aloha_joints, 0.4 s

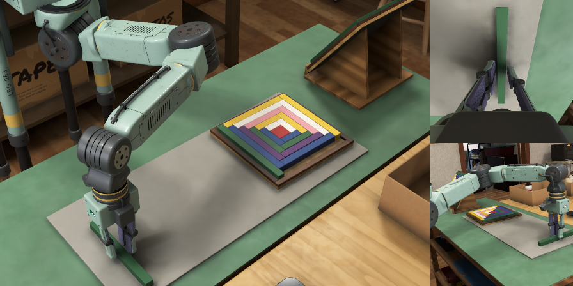R joints -24 103 88 93 -103 -91 -69, 718 -213 837, 0 0 -100, -1 -100 0, 24. Torso joints 569. Base. Camera 1419 -580 1769, -57 50 -66, 66 75 0
[-0.425, 1.795, 1.539, 1.631, -1.799, -1.589, -1.201, 0.20, 0.569, 0.000, 0.000, 0.000]

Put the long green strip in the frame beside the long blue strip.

[-0.425, 1.795, 1.539, 1.632, -1.799, -1.589, -1.201, 0.11, 0.569, 0.000, 0.000, 0.000]
